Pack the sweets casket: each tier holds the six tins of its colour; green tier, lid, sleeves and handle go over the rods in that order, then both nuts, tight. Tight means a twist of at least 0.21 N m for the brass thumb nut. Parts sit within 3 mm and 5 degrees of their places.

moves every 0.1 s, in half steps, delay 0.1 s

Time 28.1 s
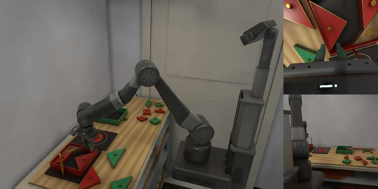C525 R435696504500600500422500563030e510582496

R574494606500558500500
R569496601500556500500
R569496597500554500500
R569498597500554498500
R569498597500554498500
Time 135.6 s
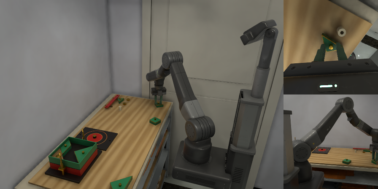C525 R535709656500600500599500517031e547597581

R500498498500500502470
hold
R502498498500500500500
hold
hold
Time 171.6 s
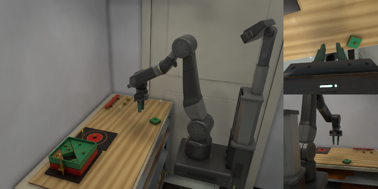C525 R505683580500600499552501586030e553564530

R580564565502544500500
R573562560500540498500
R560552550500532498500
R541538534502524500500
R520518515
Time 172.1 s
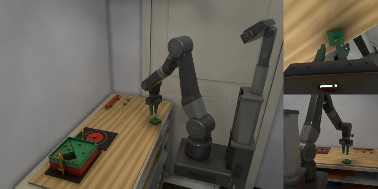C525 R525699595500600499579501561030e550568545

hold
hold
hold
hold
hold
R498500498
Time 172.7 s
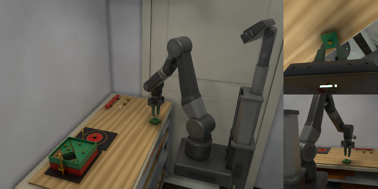C525 R526700597500600500581500559030e550568545

hold
hold
hold
R501518496
R499536494
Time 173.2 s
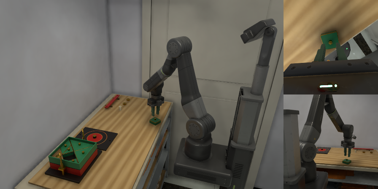C525 R526702596500600500581500559030e549569546

R499540496
R502534498
R502520498
hold
hold
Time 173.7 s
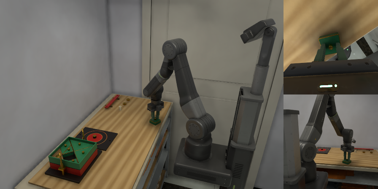C525 R526709596500600500581500559030e545572551

R500498498500500500470
hold
hold
hold
hold
hold
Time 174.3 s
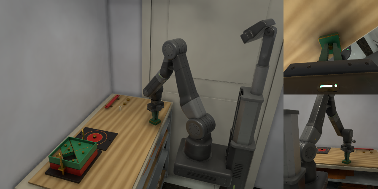C525 R525709596500600500581500559012e545572551

hold
hold
R492476489500498500500
R478452477500494500500
R457440456500486500500
R438438438500480500500
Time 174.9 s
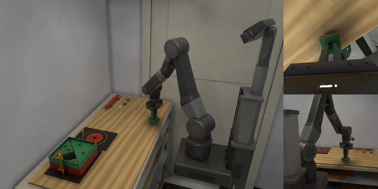C525 R520701591500600500578500563012e548568542

R429438429500478500500
R427440426500478500500
R422446424500476500500
R420452425498474500500
R420460423498474500500
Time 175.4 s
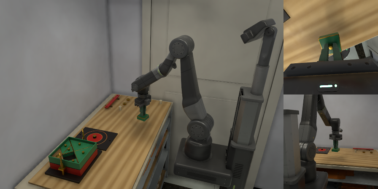C525 R500686571501600501562499579012e550564527

R417464419498474502500
R415472417498474502500
R415478419498474500500
R415484419498474500500
R415488417500474500500
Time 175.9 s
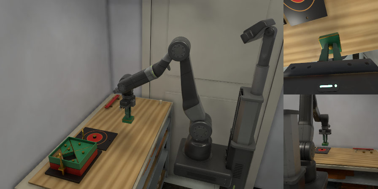C525 R477678549500600500541500591012e544565518

R413490416500474500500
R413494416498474502500
R415498417498474502500
R415498419498472500500
R415500417498472500500
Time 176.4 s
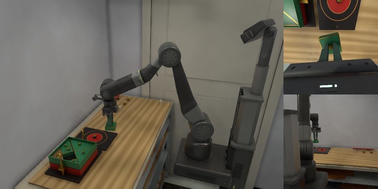C525 R453677526501600500516500599012e530571511

R415502417500474502500
R415502419500474502500
R415502419498474500500
R417506419498474500500
R417510419500474502500
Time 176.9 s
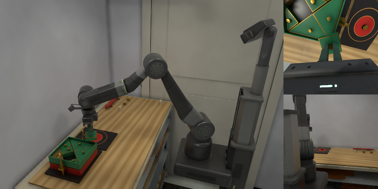C525 R429678503501600500491500600012e513582500

R418514421500474502500
R422520424498476502500
R434524437498480502500
R453522454498484500500
R476512477
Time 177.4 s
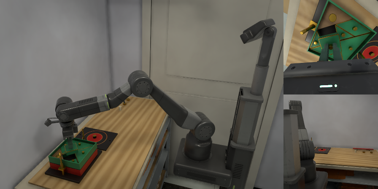C525 R409684485501600500470500596012e498600490

R495502493500498502500
R502496502
hold
hold
hold
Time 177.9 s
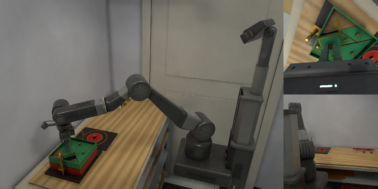C525 R408685484500600500469500595012e497601490

hold
R505496503
hold
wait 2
R502500502
R504504501500498500500
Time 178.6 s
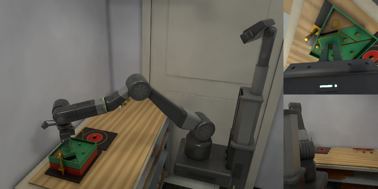C525 R408685484500600500470500595012e498600490

R504506501
R502508500
R502508500
R502508502
R504508501
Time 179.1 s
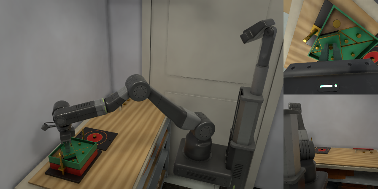C525 R408687484500600500469500595012e497601490

R504510501
R502510502
R502508502
R502508502
R502508502
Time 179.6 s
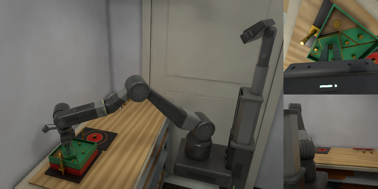C525 R409690484500600500469500595012e496602490

R502510502
R502510502
R502508500
R502508500
R502508502
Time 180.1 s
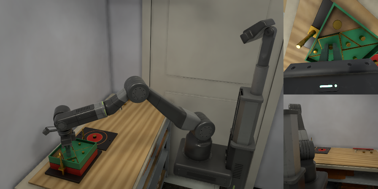C525 R408693484500600500469500595012e496603489

R502508502
R502506502
hold
hold
R504498501500500500518
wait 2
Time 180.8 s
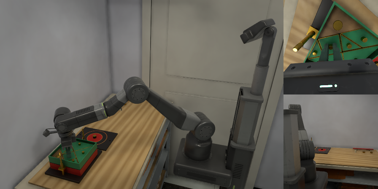C525 R409695484500600500469500595012e495604489

hold
hold
hold
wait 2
R502490502
R503460504500502500500
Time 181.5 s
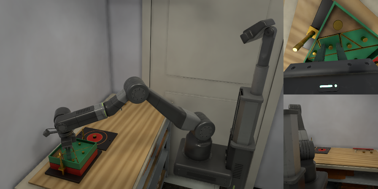C525 R409695484500600500469500595030e495603489

R506428513500506500511
R514408540500518500500
R522402570498532500500
R530408595498542500500
R534422608500548500500
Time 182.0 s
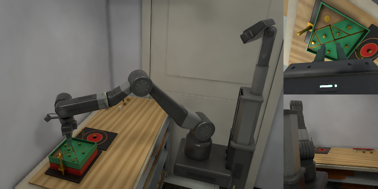C525 R412674495500600499486500599041e503592498

R537448614502552500500
R535474616500554500500
R535510614500552500500
R534544608500548500500
R530572593500542500500
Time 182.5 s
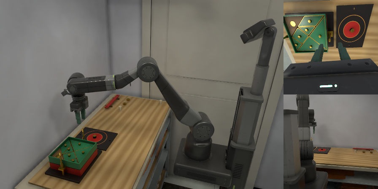C525 R421668526500600500535501594041e509585512

R526590579502536500500
R522602568502532500500
R521602560500528500500
R517588550500522500500
R513564536500516500500
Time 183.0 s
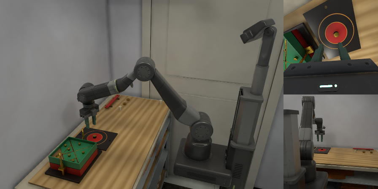C525 R427694546500600499563500578041e503591521

R509532519502510500500
hold
R502498500500500502500
hold
hold
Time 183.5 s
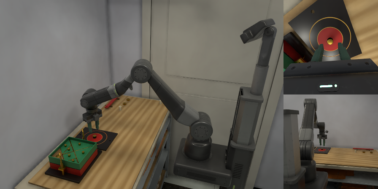C525 R428700550500600500567500574041e502593523

hold
hold
R500498498
hold
R502498498
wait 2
R502502500
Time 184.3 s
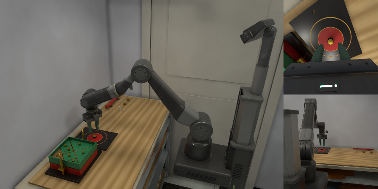C525 R428700549500600500567500574041e502593522

R502524498
R504548497
R504556497
R504550497
R502530498
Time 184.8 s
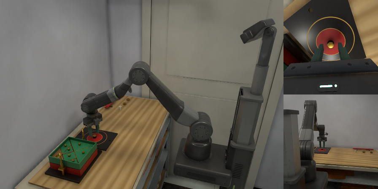C525 R428710549500600500567500574041e498597523

hold
hold
R502496500500500500460
hold
hold
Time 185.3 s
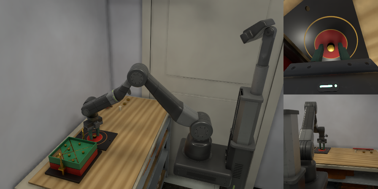C525 R428713549500600500567500574041e497598523

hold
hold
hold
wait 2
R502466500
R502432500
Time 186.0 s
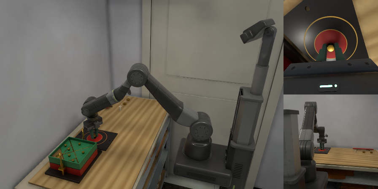C525 R428712549500600500567500574021e499597522

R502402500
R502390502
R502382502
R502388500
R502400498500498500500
